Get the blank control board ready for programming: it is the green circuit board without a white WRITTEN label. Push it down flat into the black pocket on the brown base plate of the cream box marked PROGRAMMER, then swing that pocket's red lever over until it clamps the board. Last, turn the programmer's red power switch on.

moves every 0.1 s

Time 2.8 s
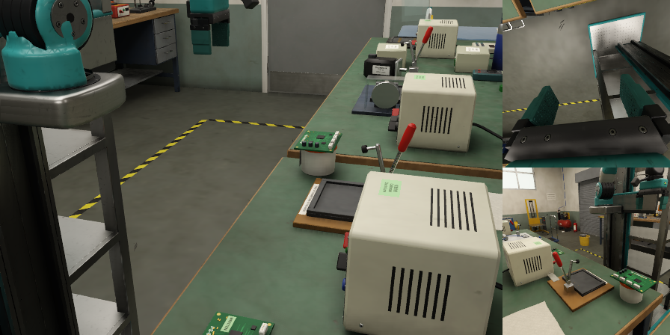C523 R477548537500600500468500405094e447444490

R500500500500500500496
R504503500
R510508499500500500489
R520517498
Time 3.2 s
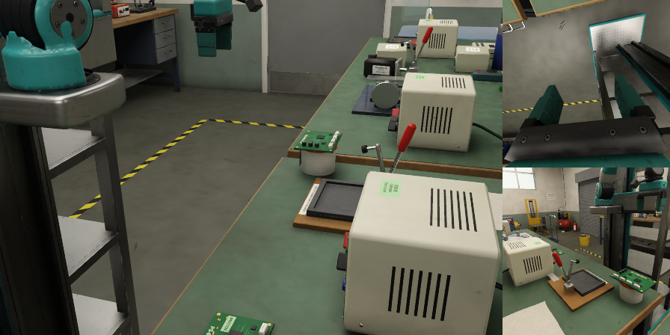C523 R479550537500600500468500405079e448445491

R530525497500500500488
R538531496
R541533495500500500488
R542535496
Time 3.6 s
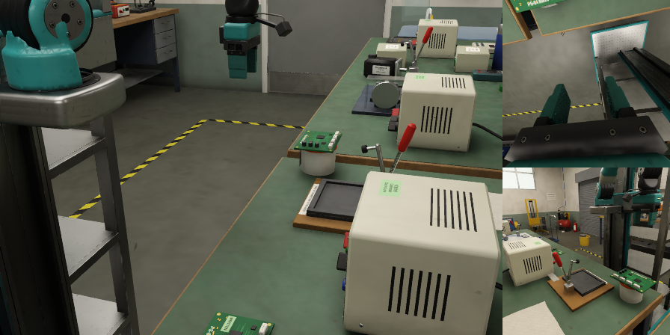C523 R494562536500600500468500405055e460454497

R542535496500500499488
R542535496
R542534496500500500489
R541534496
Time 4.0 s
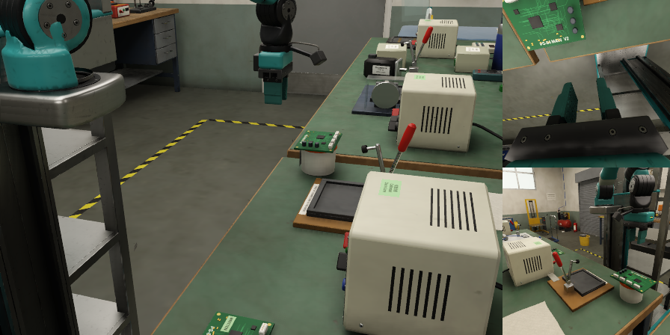C523 R514579534499600500468499405032e475468500

R539532496500500499496
R533527497
R523518498
R512510499501500500500
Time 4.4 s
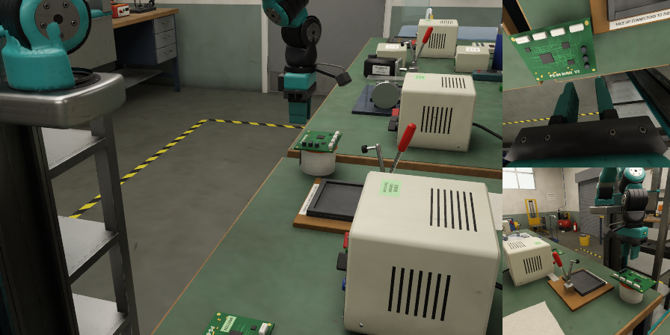C523 R526589533500600500468500405028e484481501

hold
hold
R500499501
hold
R500501500
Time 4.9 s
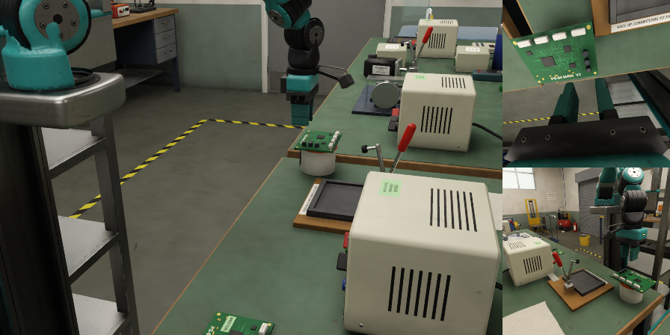C523 R527589533500600500468500405028e485482501

R503505498
R506510496
R510517494
R511521493
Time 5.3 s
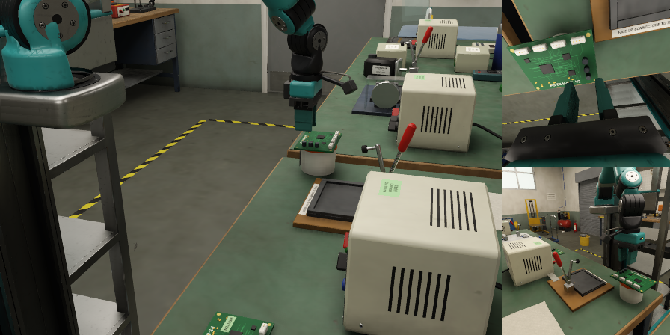C523 R529594532500600500468500405028e487486501

R508520494
R504516497
R501513500
R500510500
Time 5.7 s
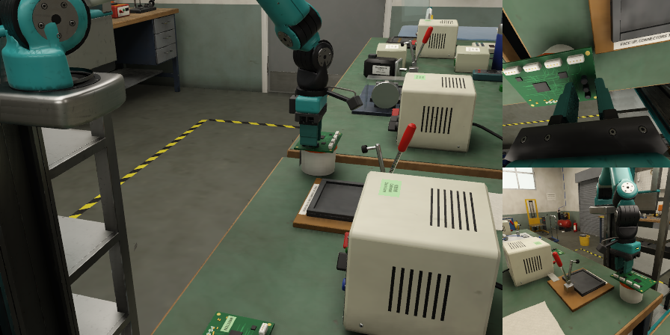C523 R532601530500600500468500405028e490492501

R500505500
R500502500
hold
R500500500500500500479
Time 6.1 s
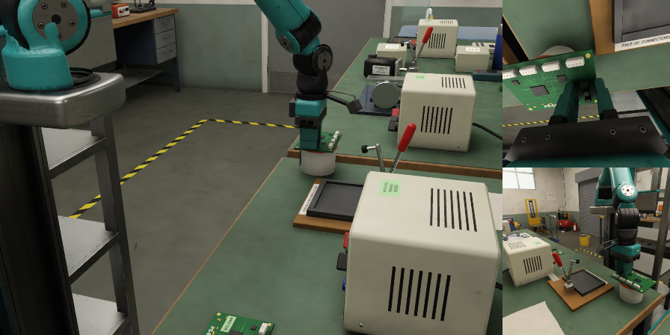C523 R532602530500600500468500405028e491493501

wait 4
R500499500500500500497
hold
R500500500500500500497
R500500500500500500497
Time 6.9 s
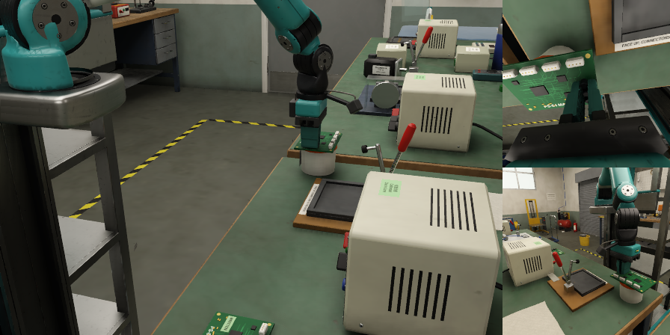C523 R532602530500600500468500405009e491493501

R500498500
R500491499
R499486494
R499487478
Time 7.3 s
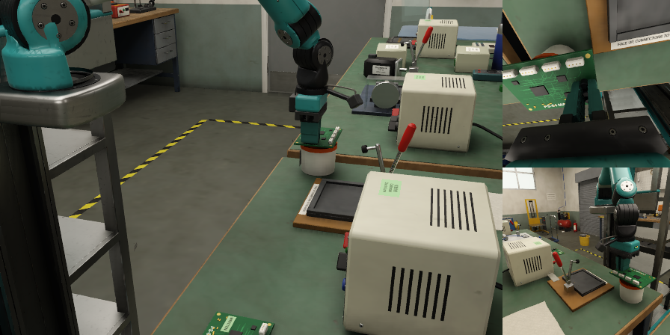C523 R532599528500600500468500405009e490490500

R499493461
R498497451
R497501447
R499504446
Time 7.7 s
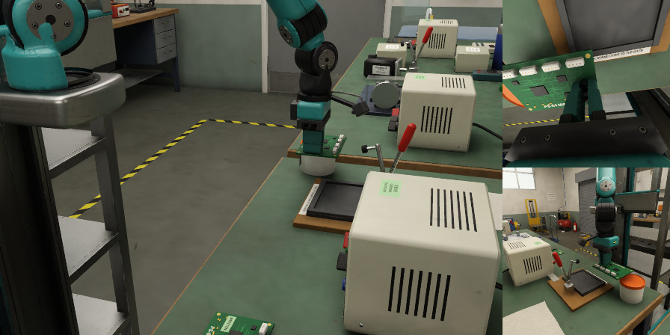C523 R531598507500600500468500405009e493483490

R501506446
R504510454
R508516460
R512521466
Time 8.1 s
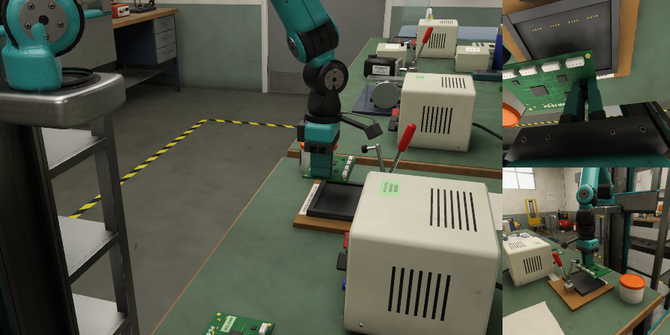C523 R534604488500600500468500405009e498484478

R515521473
R513518481
R509513488
R505507493
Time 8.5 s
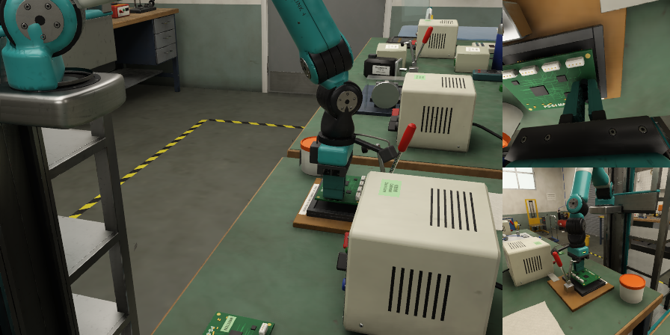C523 R539611481499600500468500405009e503491472

hold
hold
R500500501
R500505501
R500510501
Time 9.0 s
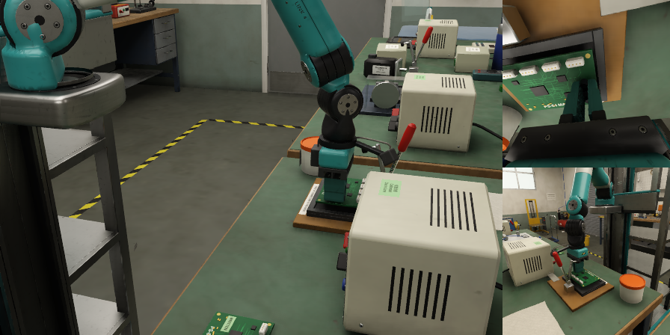C523 R539613480500600500468500405009e504493472

R500510500
R500508500
R500507500
R500506500
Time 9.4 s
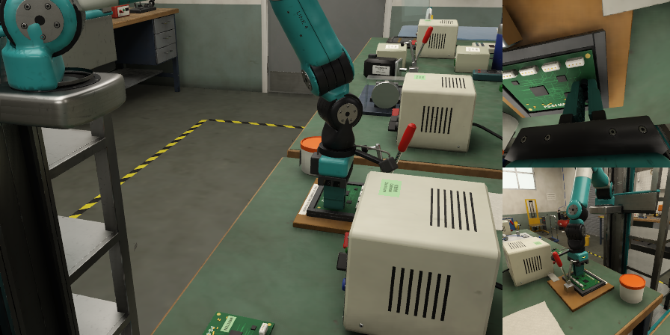C523 R539616480500600500468500405009e505496472

R500504500
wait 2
R500502500500500499509
R500500500
R500499500
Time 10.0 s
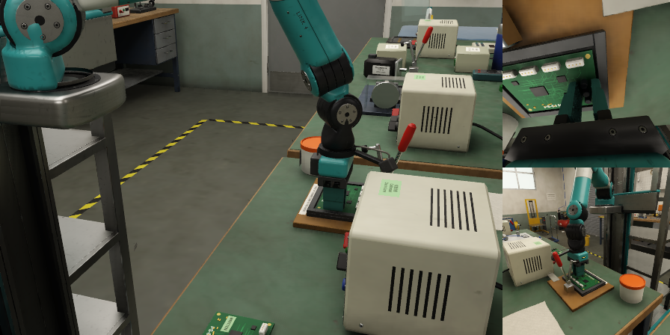C523 R539616480500600500468500405018e505497472

R500495500
R500490500
R501484501500500500506
R503473506499500498500
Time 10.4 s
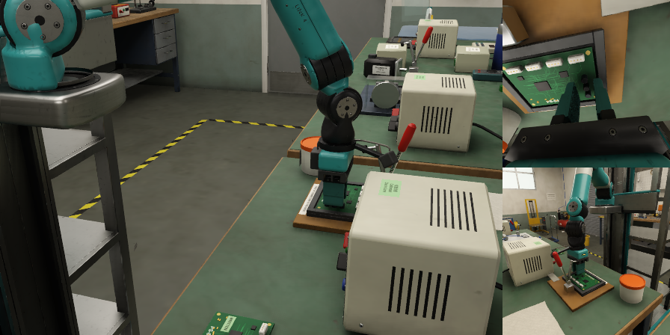C523 R539612481500600500468500405024e504493472

R507463512498500495508
R510456519497500492500
R513457521496500490510
R516458521496500489500
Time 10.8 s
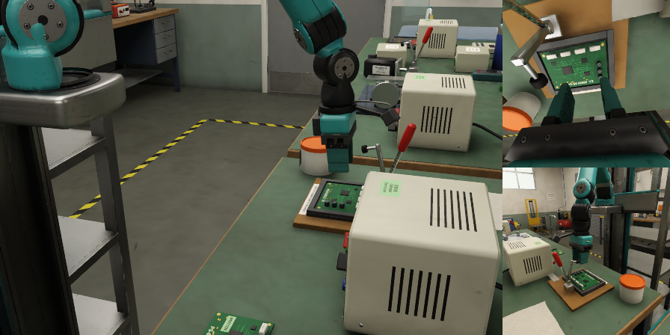C523 R543595487511599496468500405042e497480477

R523461518496500489500
R534473508496500489500
R544486499497500490500
R547499491498500493500
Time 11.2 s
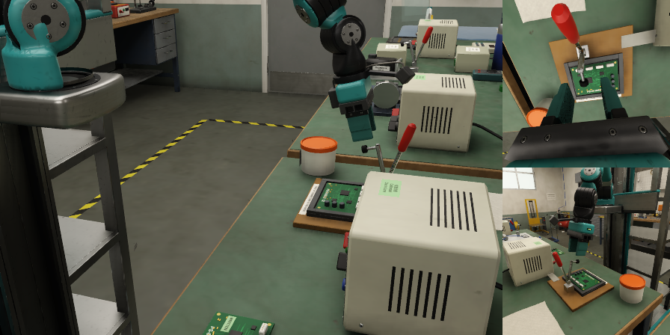C523 R557583492527596491468500405042e494477481

R544505488498500494500
R538507488
R530506489499500498500
R522505492
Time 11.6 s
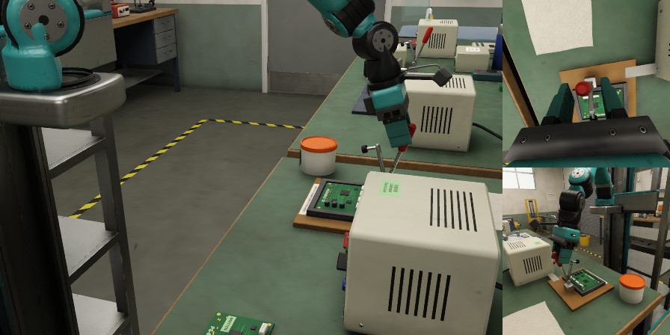C523 R572585488532594490468500405042e500488478

R516504494
R509502497
R503501499
hold
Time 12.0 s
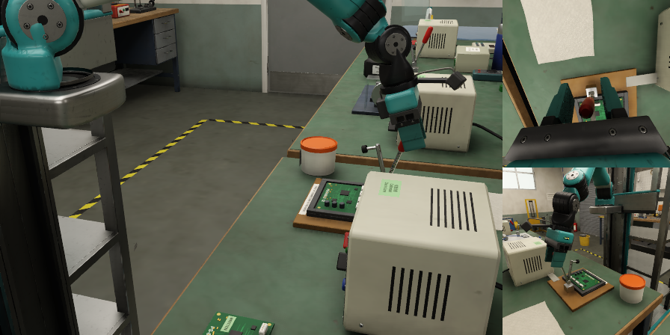C523 R578586486532594489468500405042e502492477

R499500500500500500466
R499500500
hold
hold
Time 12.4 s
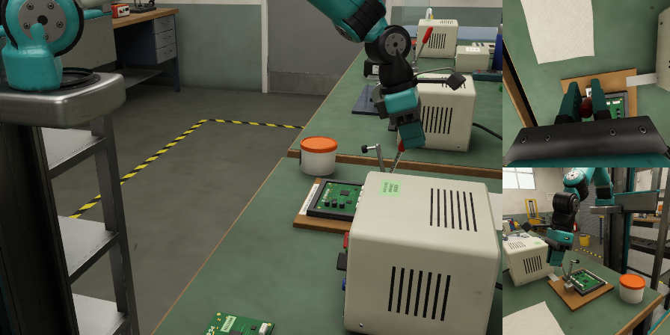C523 R577586486532594489468500405018e502491477

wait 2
R496499501499500498500
R491497503498500496500
R484496505498500494500
R479496507498500494500
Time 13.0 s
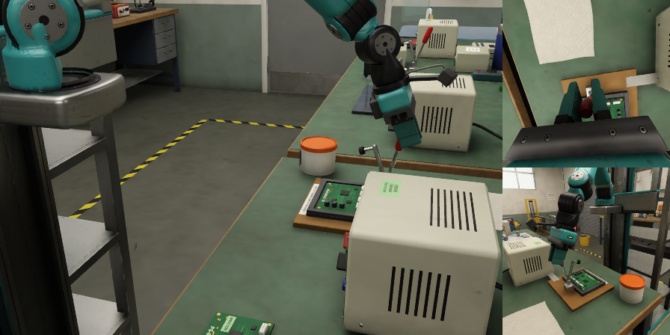C523 R575585486539591487468500405018e500487479

R476497508497500493500
R474500509497500493500
R471502510497500493500
R471505510497500492500
